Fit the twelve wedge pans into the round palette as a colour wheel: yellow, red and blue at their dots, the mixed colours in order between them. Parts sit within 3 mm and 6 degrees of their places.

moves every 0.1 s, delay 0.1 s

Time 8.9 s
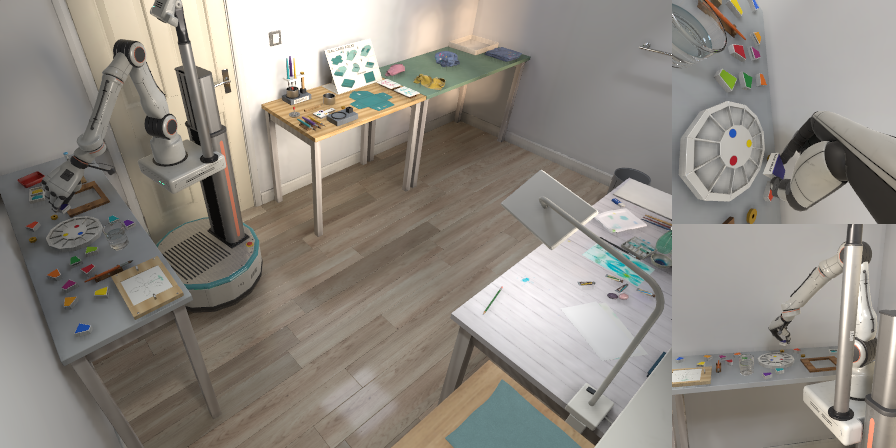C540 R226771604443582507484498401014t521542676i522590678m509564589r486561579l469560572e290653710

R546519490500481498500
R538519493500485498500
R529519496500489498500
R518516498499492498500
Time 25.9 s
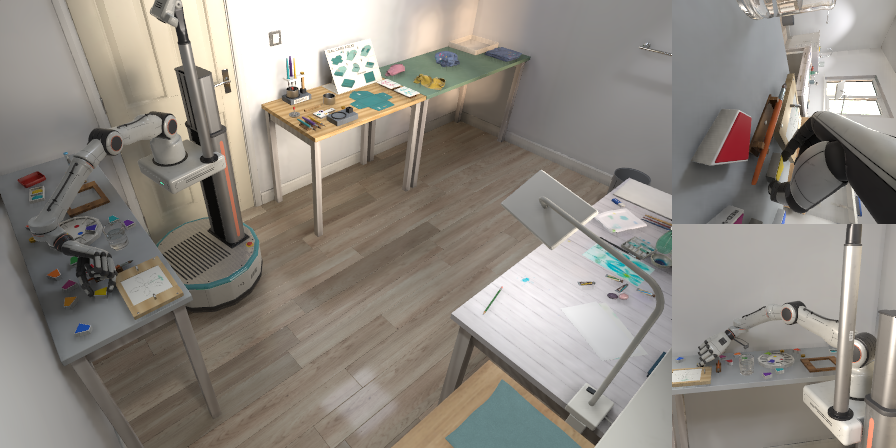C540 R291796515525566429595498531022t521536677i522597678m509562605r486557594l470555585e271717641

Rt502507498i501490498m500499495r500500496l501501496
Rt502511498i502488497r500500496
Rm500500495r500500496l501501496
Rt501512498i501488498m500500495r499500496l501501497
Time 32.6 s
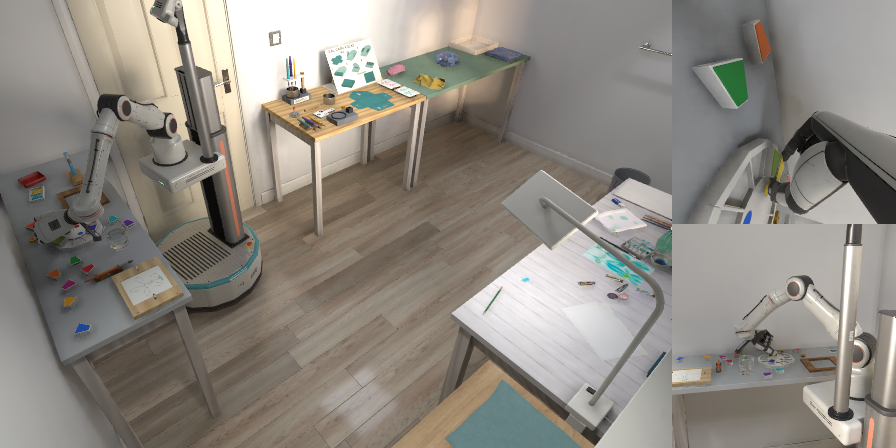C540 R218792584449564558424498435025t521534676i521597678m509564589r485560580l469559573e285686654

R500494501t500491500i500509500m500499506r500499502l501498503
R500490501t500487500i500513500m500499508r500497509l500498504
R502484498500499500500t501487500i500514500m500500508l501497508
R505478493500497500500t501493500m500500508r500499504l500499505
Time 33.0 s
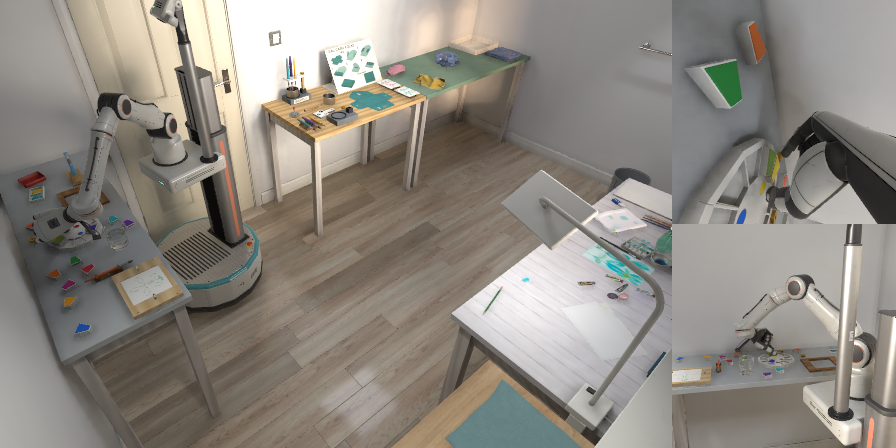C540 R218789584449564557424498435041t521523677i521609678m509562596r486558586l469557576e285685655

R513475482500493500500t500497500m500499508r500500503l500500504
R521476472500489500500r500500503l501500502
R528479462500486500500l501500502
R531484457499484500500r500500503l501500502
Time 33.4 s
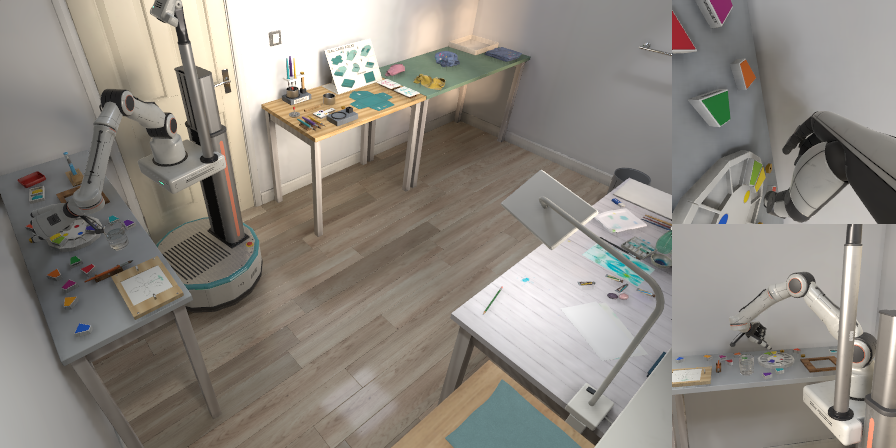C540 R224780573443564551433498426049t521518677i521615678m509562605r486557591l469556582e288682657

R532490456499484499500r500500503
R532493455499483499500l501499502
R532496456499482500500m500500501
R532498456499482500500
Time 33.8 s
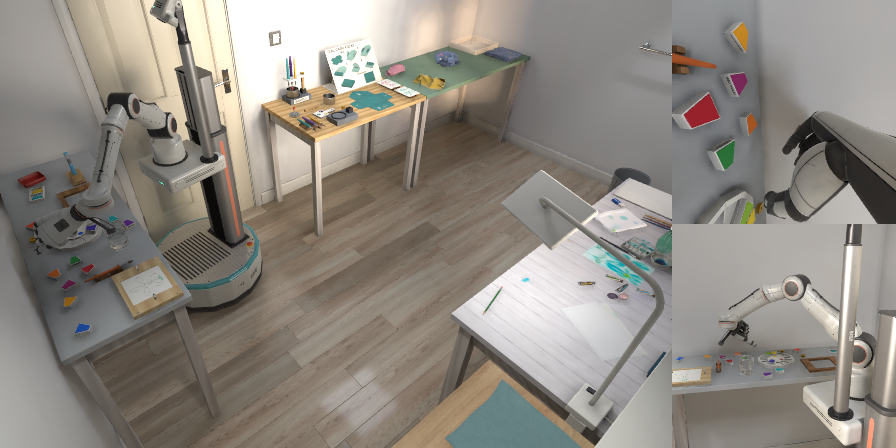C540 R238776552432564536452499412049t521518677i521615678m509562605r486557594l470556584e294685654

R531499456499483499500
R531501454499482499500
R531503455498482499500
R531504455498482499500
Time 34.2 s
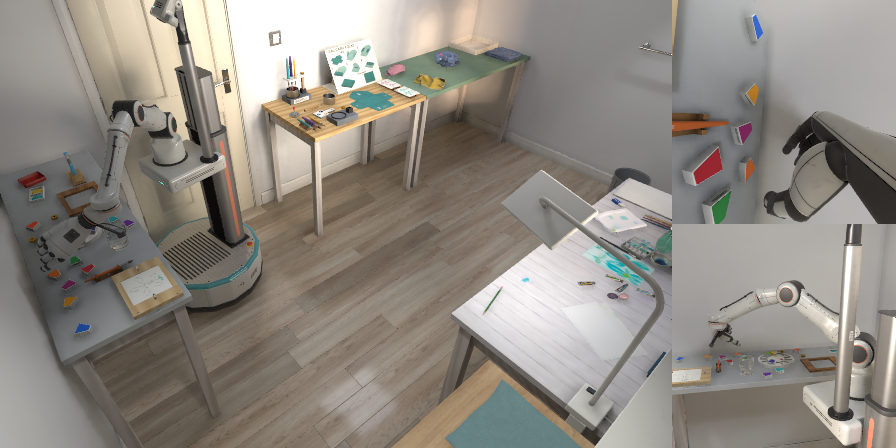C540 R251776532426564518476499403049t521518677i521615678m509562606r486557594l470555585e298691650

R531505455498482499500
R530507456499483499500
R526509462499485499500
R520510469498487499500
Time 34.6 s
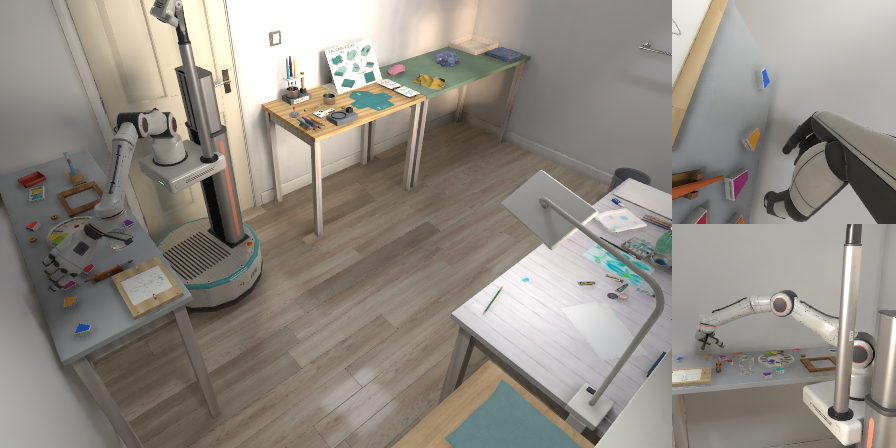C540 R264779511424565500500500400049t521518677i521615678m509562606r486557594l470555585e301701644

R513509480498491499500
R508508488498494499500
R503505494
R500502498499498499500
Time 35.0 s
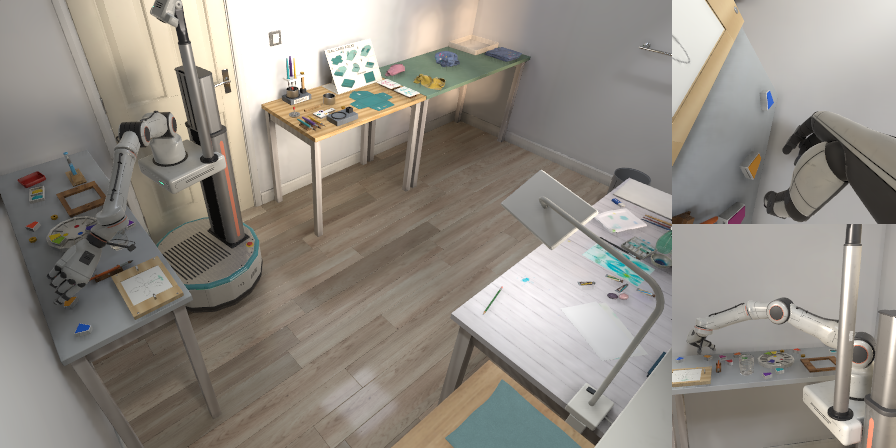C540 R270783502425565491511499401049t521518677i521615678m509562606r486557594l470555585e302709641

R499500501
hold
hold
hold
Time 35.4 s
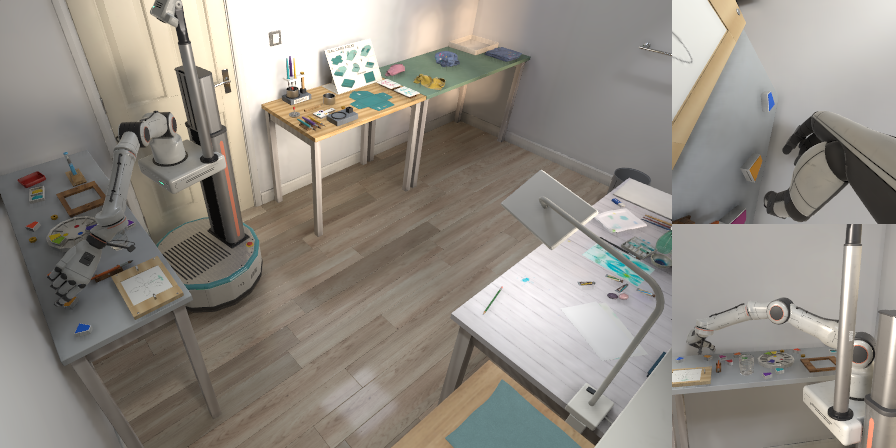C540 R270784502426566489513498401049t521518677i521615678m509562606r486557594l470555585e302709641

hold
R500508502t500506500i500494500
R500519503500499501500t500512500i500489500
R500526503t500512500i500488500
R500524502t500511500i500488500
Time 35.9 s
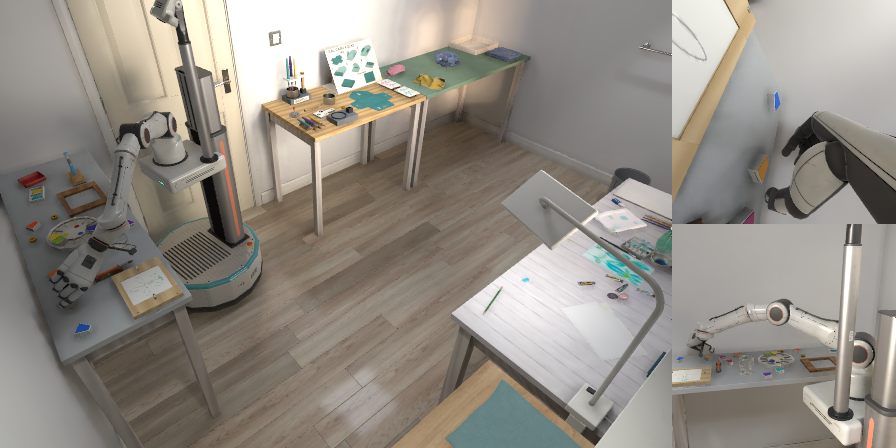C540 R270789502425565489513498401036t521526677i521606678m509562606r486557594l470555585e302710640

R500517502t500509500i500488500
R500510502t500509500i500494500
R500504502t500503500i500496500
Ri500495499m499500499
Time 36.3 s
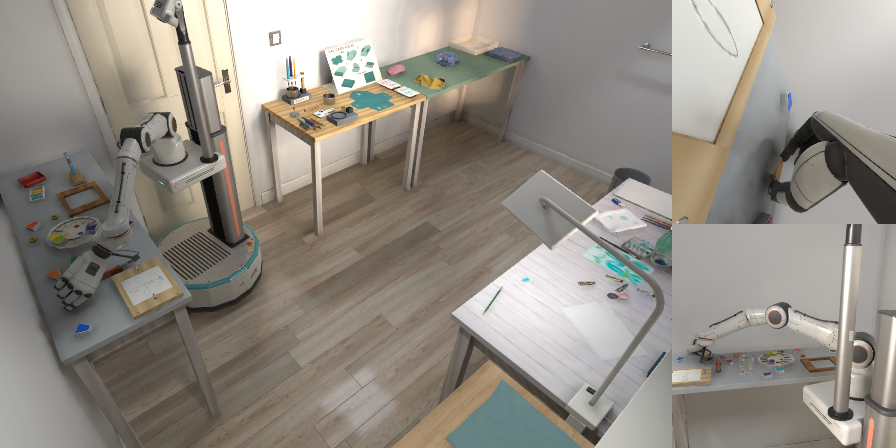C540 R270796503425565489513498401022t520536677i521597679m509562606r486557594l470555585e302714639

Rt502506498i501490497m500500496r500500497l500501497
R500500501t503511497i502486496m500499495r500500496l501500496
Rm500500495r500500496l501501496
Rt503513497m500500495r500500496l501501496
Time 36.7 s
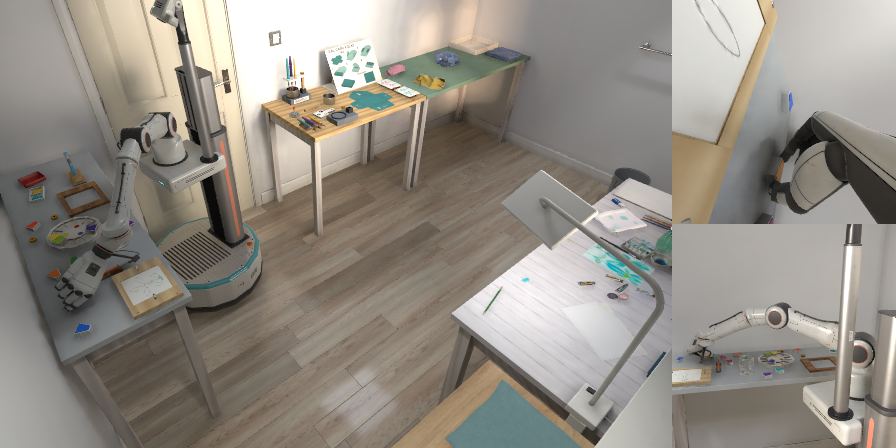C540 R270796502425565489513498401021t520535676i522594678m509561601r486557591l470556581e302714639

Rm500500496r500500496
Rm500500496r500501496l500501497
R499498502m500500496r500501496l500501497
R498489505500498500500m500500496r500501496l500501497
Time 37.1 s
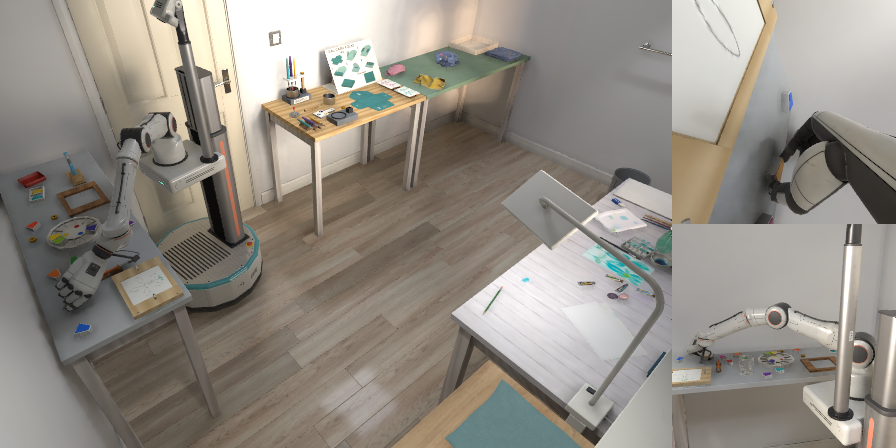C540 R270796502425565489514498401021t521535676i522594678m509562595r486557586l470558577e302714639

R495478510501495500500m500500496r500501496l500501497
R490469518503490501500
R484468527505486502500t500512498m500502498r500502498l500501498
R480470534505483502500
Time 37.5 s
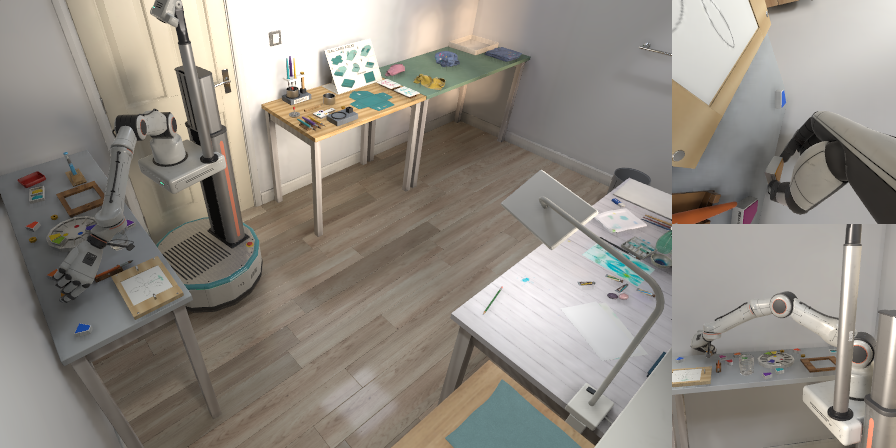C540 R267787507425564482525502403021t522535676i522594678m509562591r486558581l469559574e299702643

R476473540506480501500m500502498r499502498
R472475545506478500500
R468476550504478498500
R466481555503478496500
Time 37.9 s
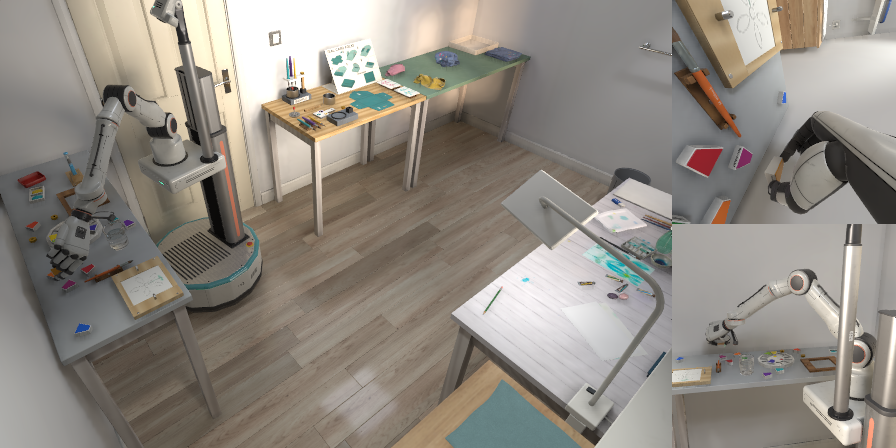C540 R257776523432565464553509416023t521535676i522594678m509564589r486560580l469560573e290679659

R464485559501477496500
R464491562501477497500
R464493560501477497500
R464494557501478497500
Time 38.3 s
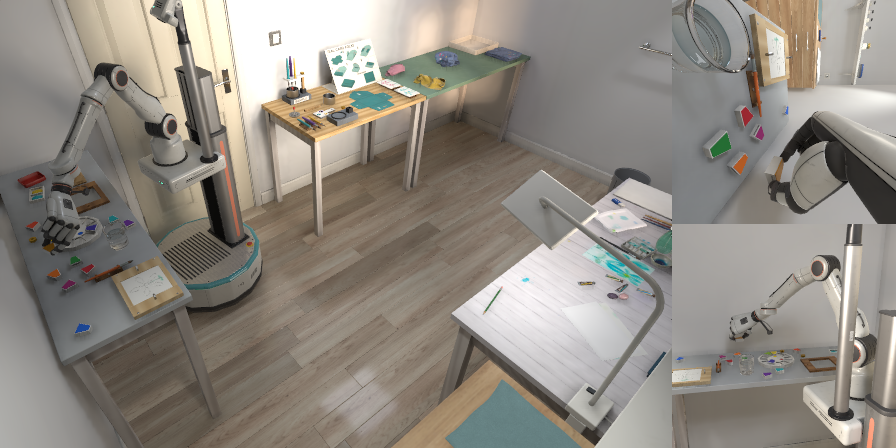C540 R243769546451567444579507439023t521535676i522594678m509564589r485560580l469560572e279665679

R462496557500477498500
R461498556500476498500
R462503555500476499500
R461508555499475499500
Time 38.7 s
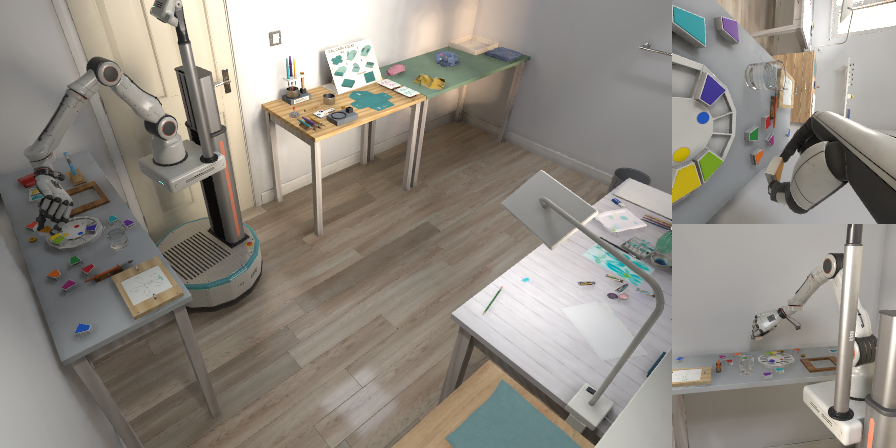C540 R229768569476567430595503470023t521535676i522594678m509564589r485560580l469560572e268663688

R462515554499474499500
R465521548499475499500
R473526535500480498500
R481529524501486498500
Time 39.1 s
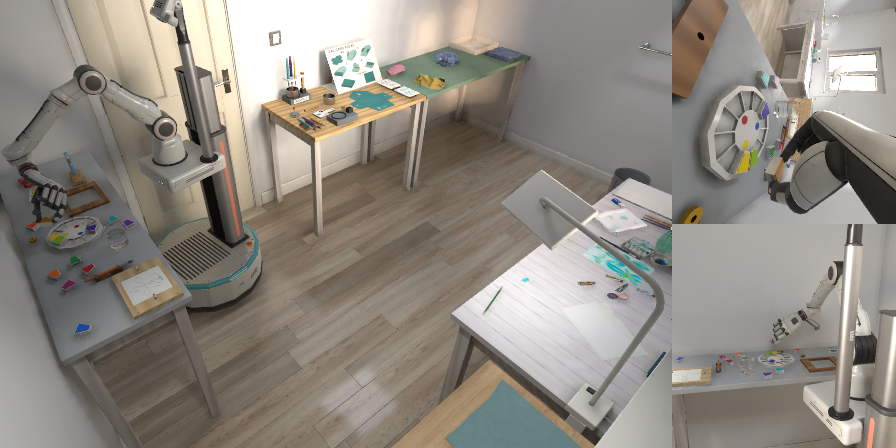C540 R216774590505564424600501507023t521535676i522594678m509564589r485560580l469560572e251672688

R491525512502492498500
R496517505
R499509502501499500500
R500503501
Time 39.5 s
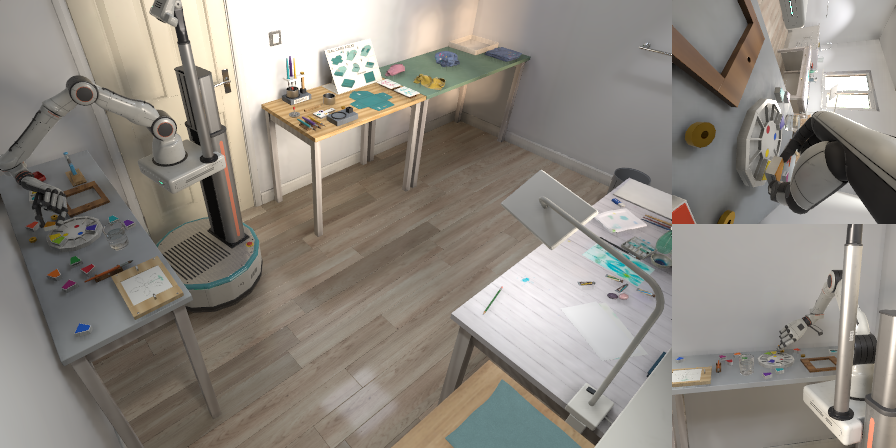C540 R213784595515565426598498518023t521535676i522594678m509564589r485560580l469560572e241681685

hold
hold
hold
hold
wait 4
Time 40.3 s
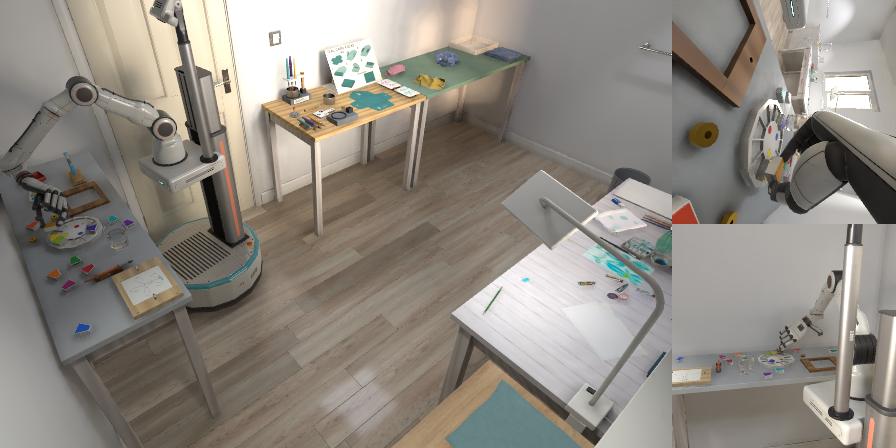C540 R213785595515566426598498518023t521535676i522594678m509564589r485560580l469560572e241682684

hold
R501499500
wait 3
R502503501500501503500
R503508501500502505500
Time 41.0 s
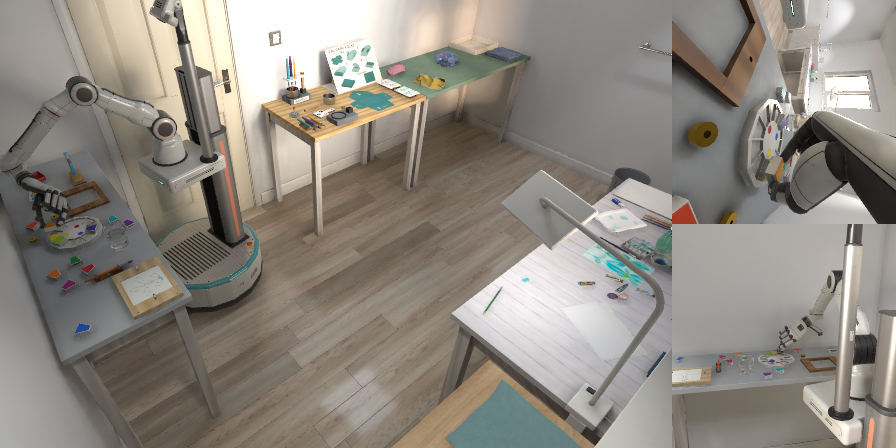C540 R213785595515566426598498518023t521535676i522594678m509564589r485560580l469560572e241682684

R503511501499501506500
R501511502499500506500
R500509502500500505500
R500506501500500503500
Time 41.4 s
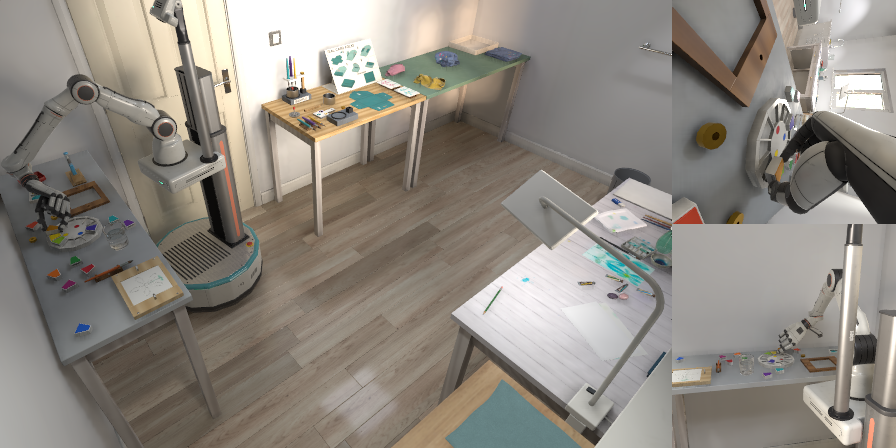C540 R213789595509566425598506517023t521535676i522594678m509564589r485560580l469560572e243680685

R502504501500500502500
R503502501
R504500501500500498500
R503500501501500495500
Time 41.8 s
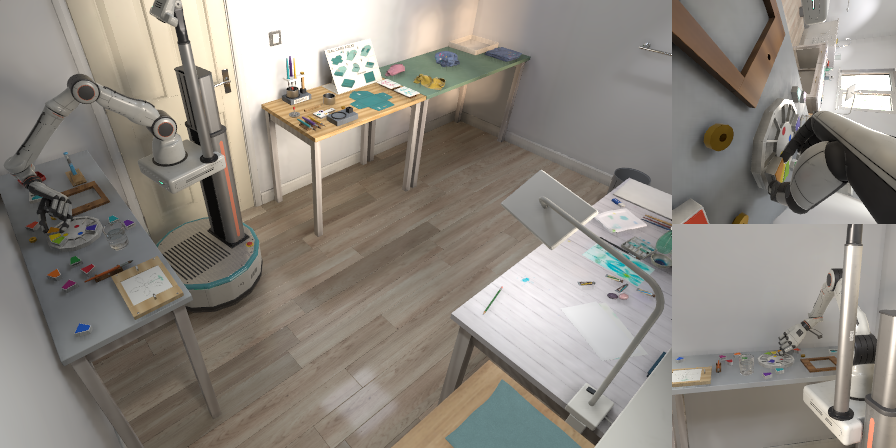C540 R214792595506566425598509517023t521535676i522594678m509564589r485560580l469560572e243680684

R500502501501500493500
R498503501501500493500
R498503501500500495500
hold
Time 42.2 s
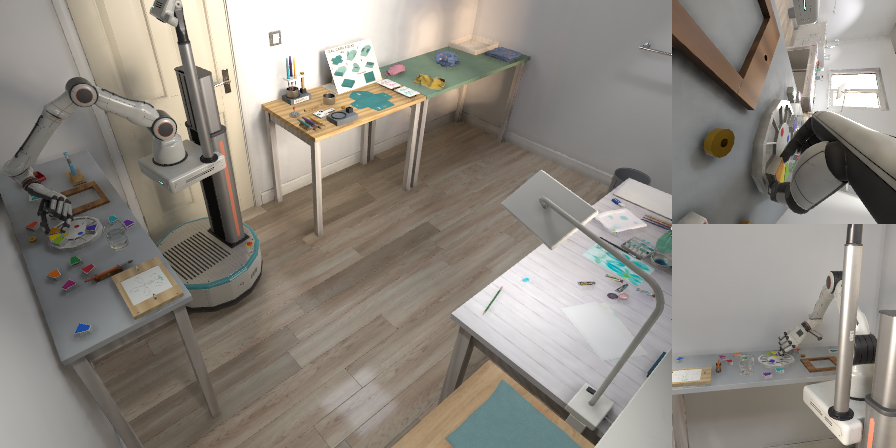C540 R214793595512566426599500517023t521535676i522594678m509564589r485560580l469560572e240683683

hold
Rt501510498i501491498
R501500500t500503500i500497500
Rt500499500i500501500
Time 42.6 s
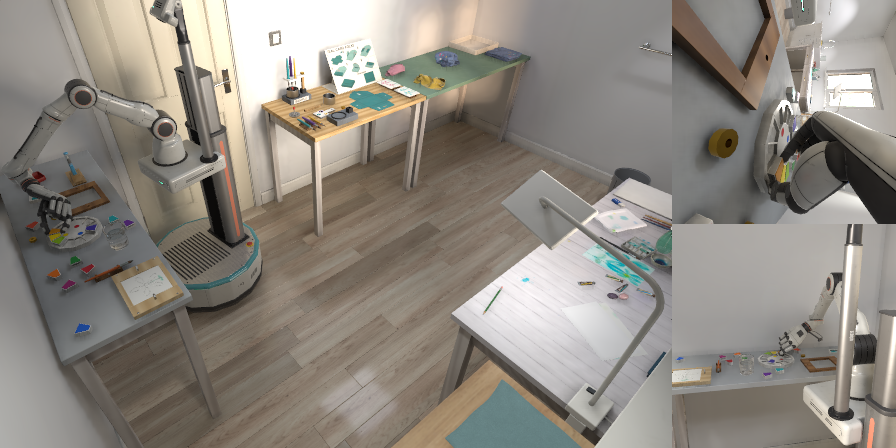C540 R214793595513566426599499517023t521535676i522594678m509564589r485560580l469560572e239684683

Rt500499500i500501500
Rt500499500i500502500
R501498501t500498500i500503500
R501495501t500495500i500507500m500499503r500499502l500499502
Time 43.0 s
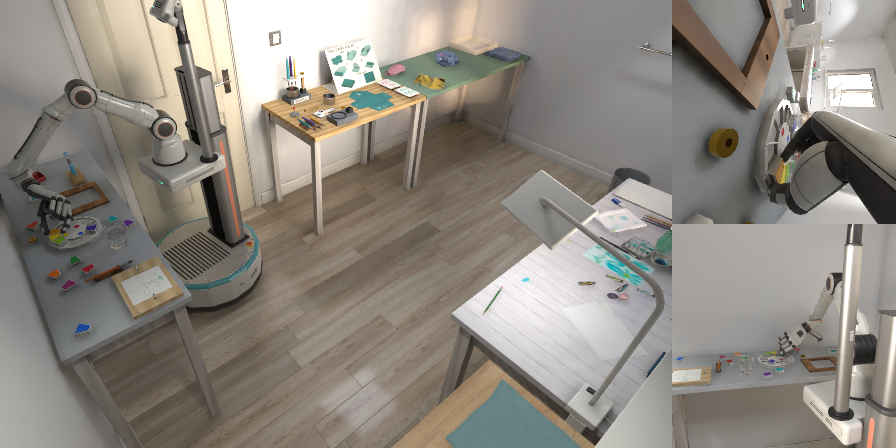C540 R214793595513566426599499516026t521533677i521595678m509564589r485560580l469560572e239685683

R500490501t500490500i500513500m500499508r501496504l500500504
R497483502501501500500m500499508r500498508l501497507
R493477505502503500500t500495500m500500509r500499506l502496506
R482474510505509500500m499499508r500500504l501498506
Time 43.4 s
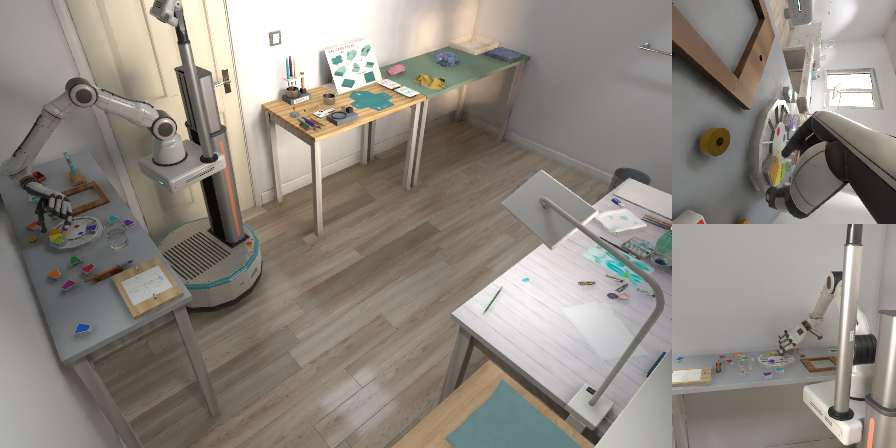C540 R213789595513566426599499516040t521524677i521608678m509563596r486557585l469558577e241683684

R469476515507515500500m499499507r500500503l501499504
R458484519509519499500r500500503
R454493521511521499500r500500503l500500502
R458500519510519498500r500500503
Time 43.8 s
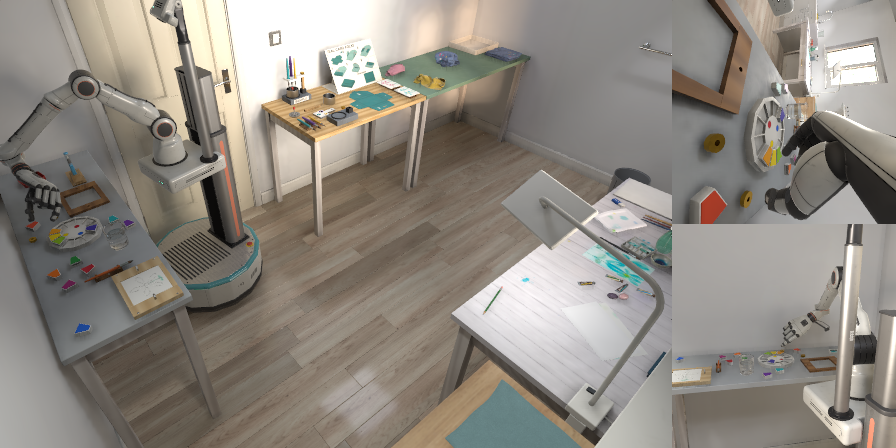C540 R200780601499574432600498496042t521523677i521610678m508562605r486557590l470555583e242677690

R466503516508516498500r500500503
R476505511506512499500
R484505507504508500500
R493503503
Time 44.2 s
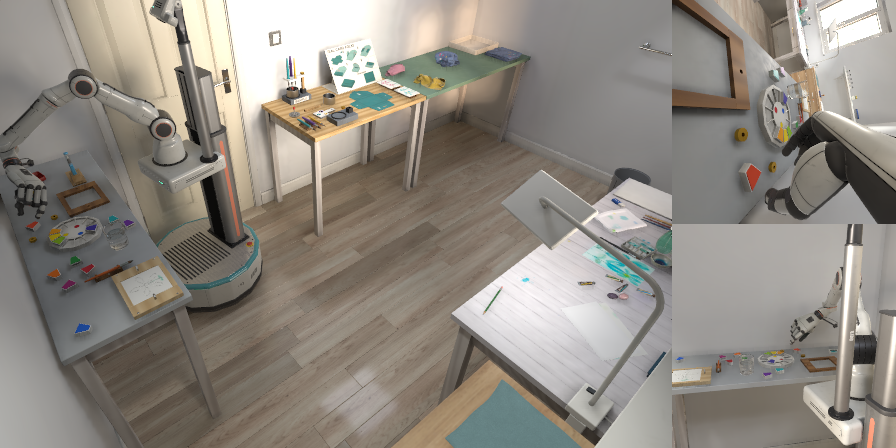C540 R184782608486582444596497472042t521522677i521610678m508562605r486557594l469556584e239678693

R497501502
R500500501500501501500
hold
hold
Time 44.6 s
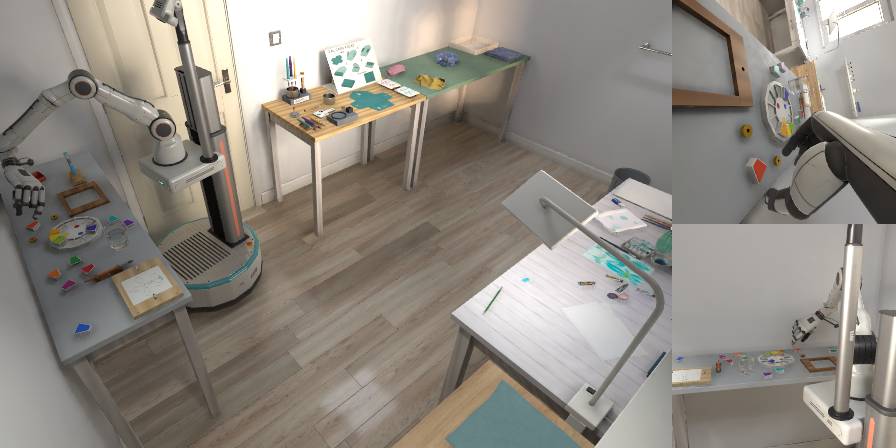C540 R181783609484583446595497468042t521522677i521610678m508562605r486557594l469556584e239679694

hold
hold
R502509500t500507500i500495500
R502519500t500513500i500489500
R502526500500501500500t500513500i500489500
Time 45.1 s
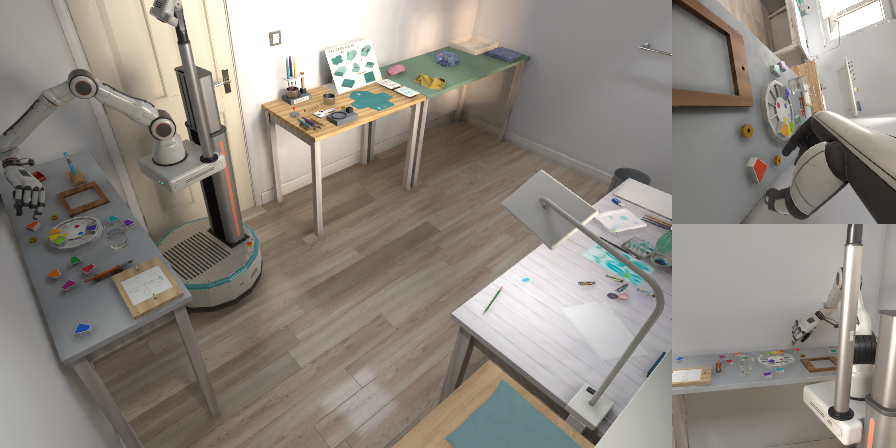C540 R182785609484583446595498468040t521524677i521609678m508562605r486557594l469556584e239679694

R502525500t500512500i500488500
R502518500t500511500i500488500
R501511501t500501499i500498499
R500504501t501506498i501494498m500500498r500500498l501500498
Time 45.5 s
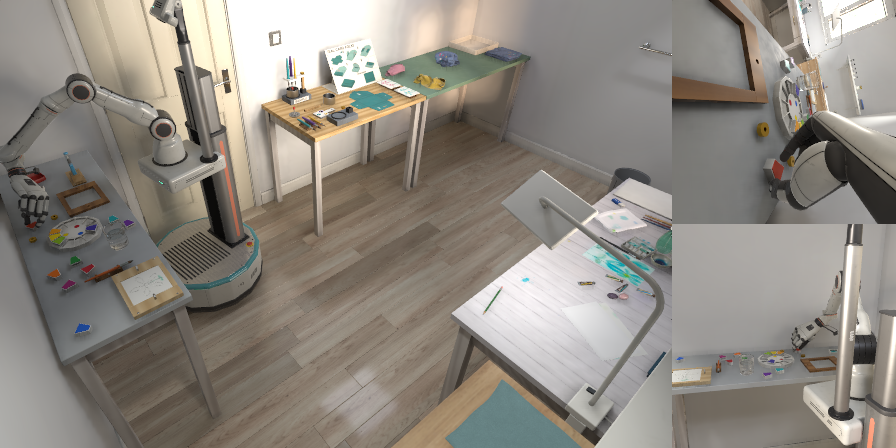C540 R182794609484583446594497467019t521539677i522596678m508561605r486557594l469556584e236683692

Rt501510497i501490497m500500495r500500496l501501496
Rt501512498i501489498r500500496
Rt501511498m500500495r500500496l501501496
Rm500500496r500500496l501501497
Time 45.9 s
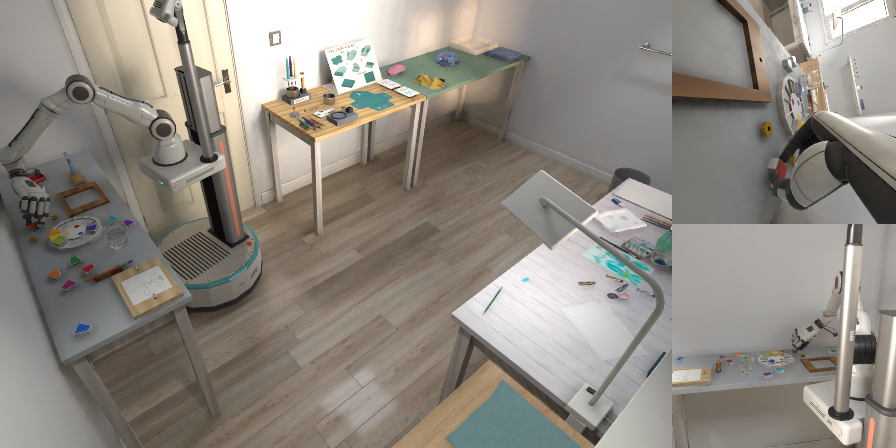C540 R182796609483583446594498467013t521543676i522591677m509562601r486557590l470556581e235683692

Rm500500496r500500496l501501497
Ri501490497m500500496r500501496l500501497
Rm500500496r500501496l500500497
R501498500m500500496r499501496l500501497
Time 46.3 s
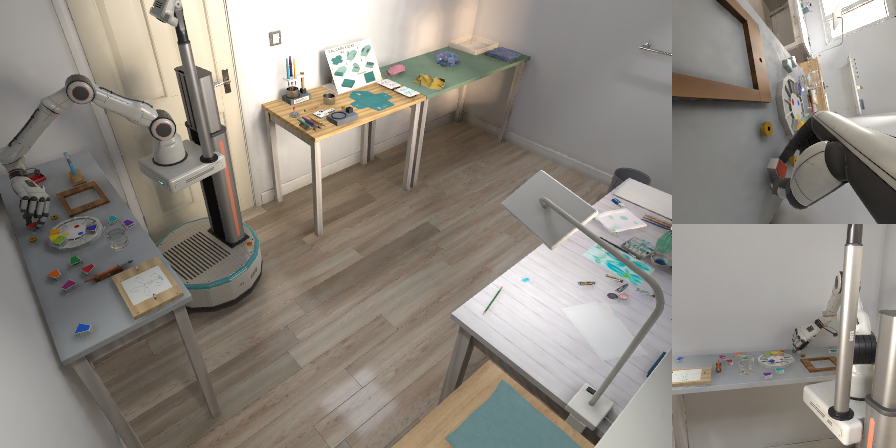C540 R182796609483583446594498467013t521543676i522591677m509562595r486557585l470558577e235683692

R503489500500504500500m500501496r499501497l500501497
R506480500500508500500
R510475500501515499500m500502498r500502498l500501498
R514477499502521498500
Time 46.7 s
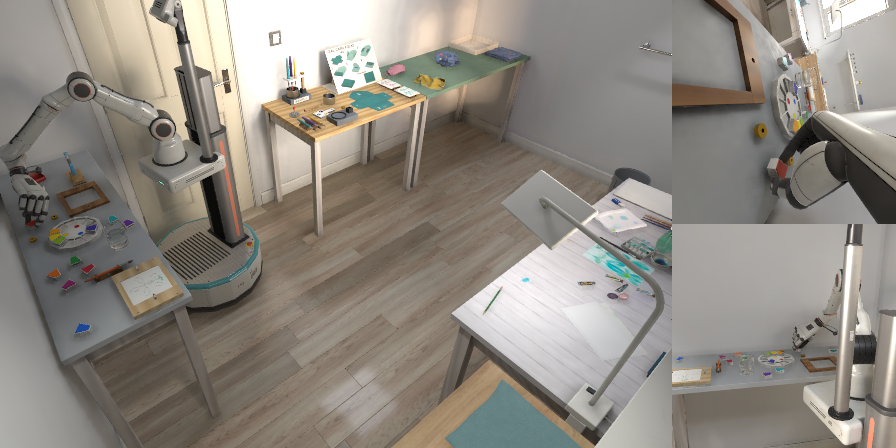C540 R183792609480583447592498461013t521543676i522591677m509563590r486558581l469559573e238679693

R516480499503525498500
R517483499503526497500r499502499
R518486499502527497500
R518487499502528497500
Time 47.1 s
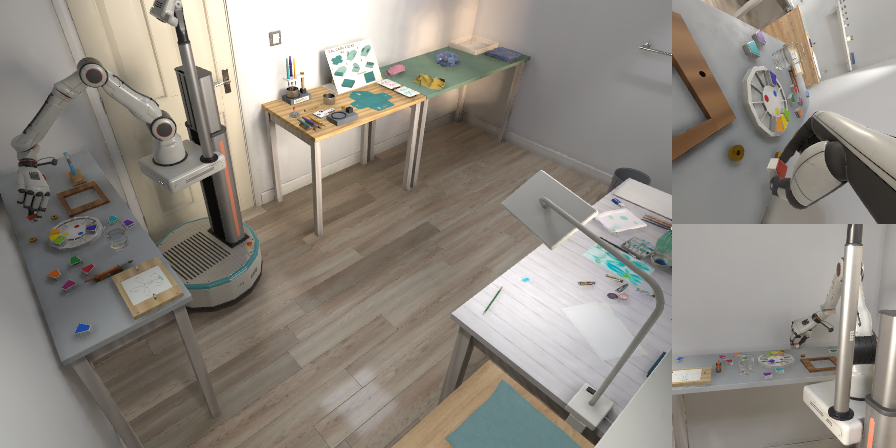C540 R188784609467586461573497432014t521543676i522591677m509564589r486560580l469560572e253666698

R518489499502527498500
R518490498502527499500
R519492498501528499500
R520492498501527499500
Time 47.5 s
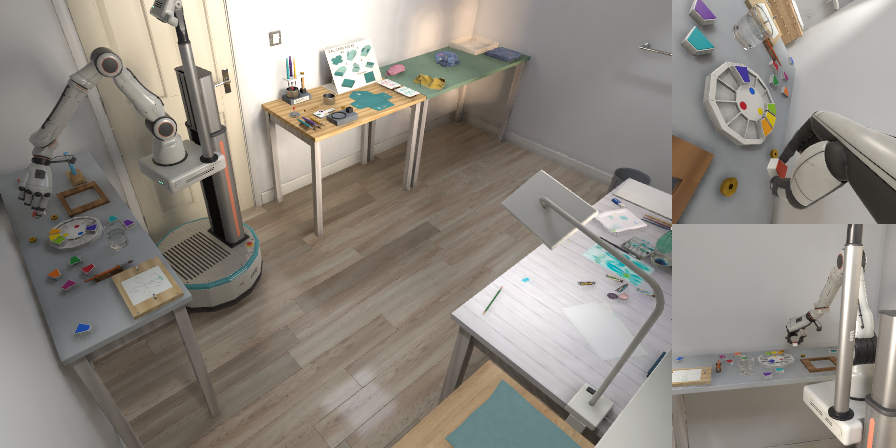C540 R195780609457588481538498407014t521543676i522591677m509564589r485561579l469560572e269658702

R522494497502526502500
R523495496503525506500
R525497497503525506500
R524498498502526505500
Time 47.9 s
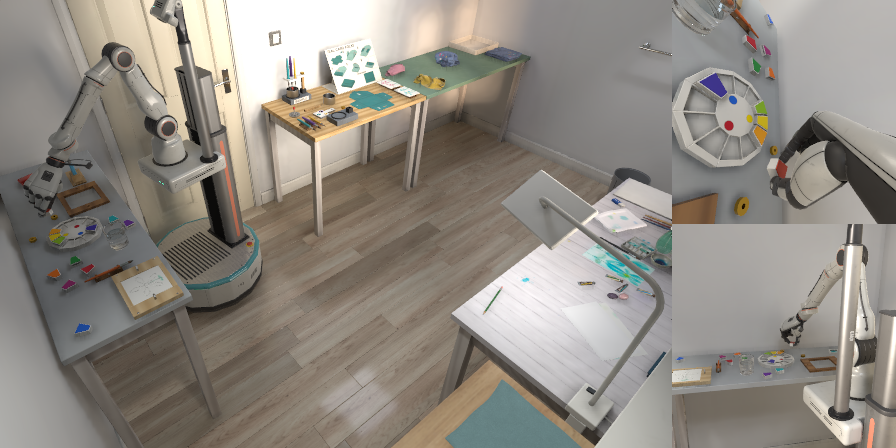C540 R204778609451587502499501400014t521543676i522591677m509564589r485561579l469560572e280655705

R522499498501527503500
R519501497500527502500
R518504497499528502500
R517507497499527502500
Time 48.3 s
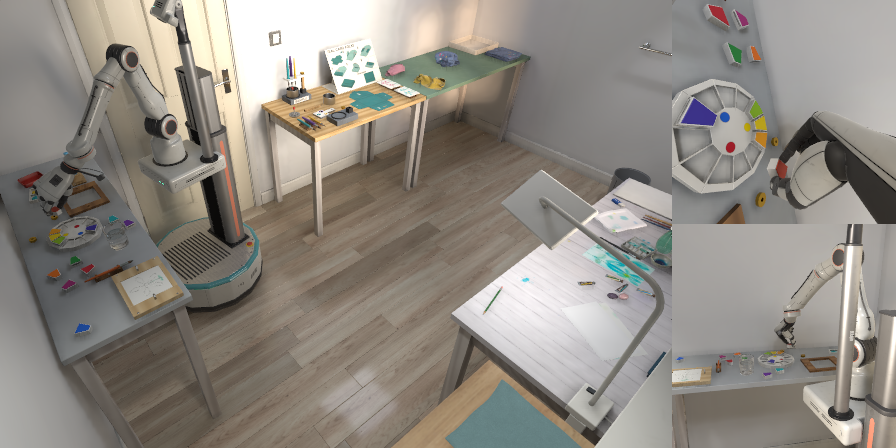C540 R213778609452585523459501409014t521543676i522591677m509564589r485561579l469560572e285655701

R513508497499523503500
R510509497500520502500
R507511498501514502500
R505511499501509501500
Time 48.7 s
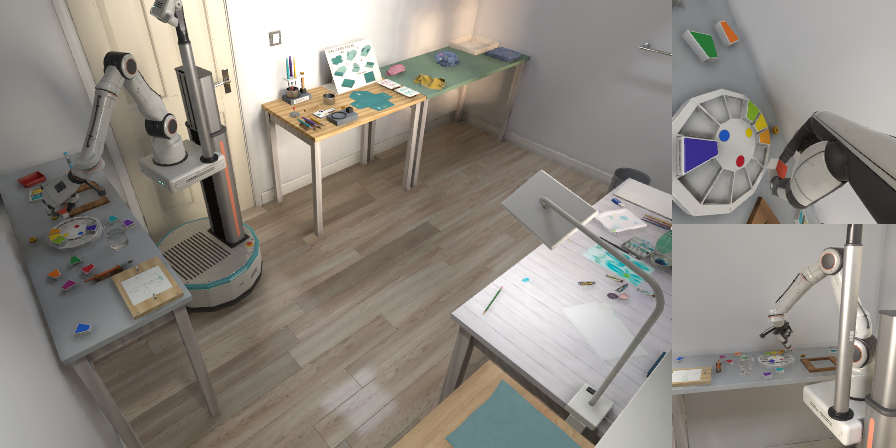C540 R219781609460584537429497430014t521543676i522591677m509564589r485561579l469560572e286659689

R503508500501505500500
R500503500501501500500
hold
hold
